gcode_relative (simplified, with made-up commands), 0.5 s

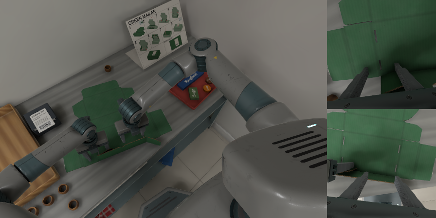R 485 20 101, 7 1 -100, -13 -99 -1, 80. L 518 191 15, -5 1 -100, -13 -99 0, 80. Base. Camera 127 155 961, 41 -34 -85, -54 -84 7

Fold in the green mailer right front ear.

T1 G91 G1 X-71.9 Y-99.1 Z-17.2 A0.0 B-1.9 C0.0 S80.4
T2 G91 G1 X0.2 Y-0.3 Z0.0 A0.0 B0.0 C0.0 S80.1
